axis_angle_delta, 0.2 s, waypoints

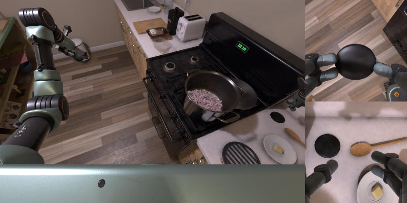R 379 -726 1073, -17 -55 -82, -92 -22 34, 50, tips 0 -36 145, 12 31 146, -12 31 146. L 681 406 1178, 40 1 -91, -24 -96 -12, 48, tips 0 33 132, 12 -33 133, -12 -32 134. Base. Head 0 57. Camera 124 -1 1582, 54 0 -84, 0 -100 0

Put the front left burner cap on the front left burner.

right position: 0.2 -4.6 -3.7; rotation: -0.36 -0.60 0.71 6.7; gripper: 4.6; thumb: 0.0 0.4 0.0; index: 0.0 0.0 0.0; middle: 0.0 0.0 0.0
left position: 0.0 0.0 0.1; gripper: 3.4; thumb: 0.0 -2.1 -1.0; index: 0.0 1.8 -0.6; middle: 0.0 1.7 -0.6
base: 0.0 0.0 0.0
